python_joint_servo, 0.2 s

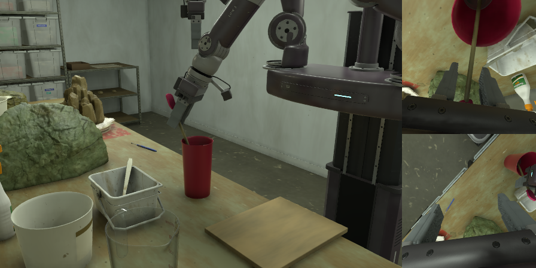R joints 49 1 -2 128 0 53 -14, 241 -394 396, 0 0 -100, 57 82 1, 94. L joints -56 51 6 86 -27 12 25, 398 -268 202, 33 -31 -89, 81 58 9, 37. Torso joints 916. Camera 910 543 455, -57 -77 -29, -81 59 0
right.servo_j([0.850, 0.017, -0.031, 2.237, 0.007, 0.917, -0.244])
right.gripper.move(0.094)
left.servo_j([-0.969, 0.890, 0.107, 1.496, -0.467, 0.205, 0.437])
left.gripper.move(0.037)
torso.move(0.916)

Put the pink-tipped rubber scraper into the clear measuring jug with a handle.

left.servo_j([-0.969, 0.878, 0.124, 1.497, -0.511, 0.194, 0.481])
left.gripper.move(0.030)
